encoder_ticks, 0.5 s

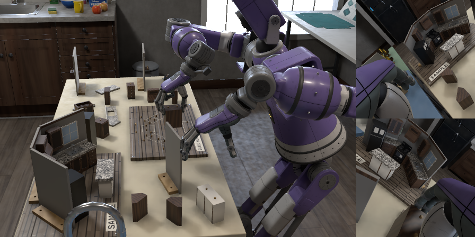R joints 122 32 -89 138 61 -94 99, 394 -21 201, 0 1 -100, 99 10 0, 53, tips 15 12 125, 24 80 126, 6 80 125, -10 42 56. L joints 93 115 -51 122 107 -64 1, 348 424 289, 0 0 -100, -98 18 0, 96, tips 15 12 123, 21 -106 124, 4 -106 125, -13 -107 122. Torso joints 440. Base. Camera 534 1313 831, -11 -89 -44, -99 12 1
3437,2414,1033,3614,2739,976,3172,53,15,12,125,24,80,126,6,80,125,-10,42,56,3107,3356,1463,3431,3263,1323,2062,96,15,12,123,21,-106,124,4,-106,125,-13,-107,122,440,0,0,2048

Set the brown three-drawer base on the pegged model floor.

3429,2524,915,3556,2719,868,3439,38,16,35,121,23,68,124,6,68,123,-10,42,57,3106,3356,1463,3431,3262,1324,2062,96,15,12,123,21,-106,124,4,-106,125,-13,-107,122,440,0,0,2048
